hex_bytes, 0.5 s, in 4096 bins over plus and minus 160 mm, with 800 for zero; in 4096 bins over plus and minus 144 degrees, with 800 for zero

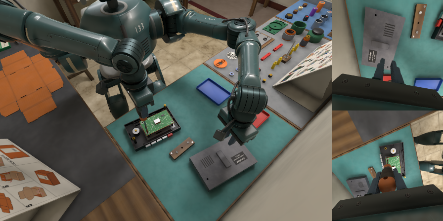R -102 476 329, -2 100 0, -51 -1 86, 31. L 178 565 266, 0 100 0, -45 0 89, 18. Base. Camera 676, -4 83 56, 100 5 0

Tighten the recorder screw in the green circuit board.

8038057967FF7FF787FEB800800800800800800D62800800800
